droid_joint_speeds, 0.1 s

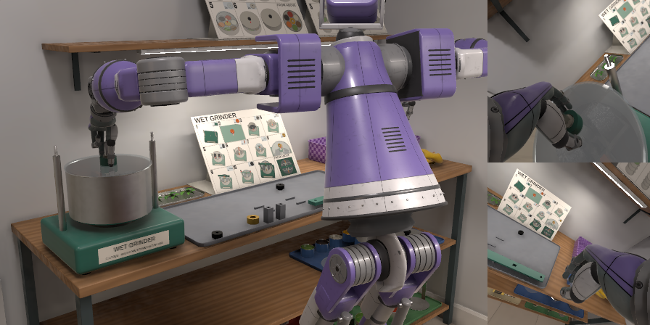R joints 98 106 -81 121 86 -50 9, 378 -424 292, 0 0 -100, 99 15 0, 16, tips 15 31 124, 23 62 126, 7 62 125, -10 40 66. L joints 106 112 -95 103 94 -46 -10, 335 558 253, -1 2 -100, -100 -3 1, 56, tips 15 -10 125, 23 -82 126, 6 -81 126, -10 -41 59. Torso joints 479. Base. Camera -1098 742 610, 90 -36 -26, -37 -93 0

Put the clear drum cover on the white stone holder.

[0.00, 0.00, 0.00, 0.00, 0.00, 0.00, -0.01, 0.83, 0.000, 0.000, 0.000, 0.000, 0.000, 0.000, 0.000, 0.000, 0.000, 0.000, 0.000, 0.000, 0.00, 0.00, 0.00, 0.01, -0.01, 0.00, 0.01, 0.27, 0.000, 0.000, 0.000, 0.000, 0.000, 0.000, 0.000, 0.000, 0.000, 0.000, 0.005, 0.019, 0.000, 0.000, 0.000, 0.00]
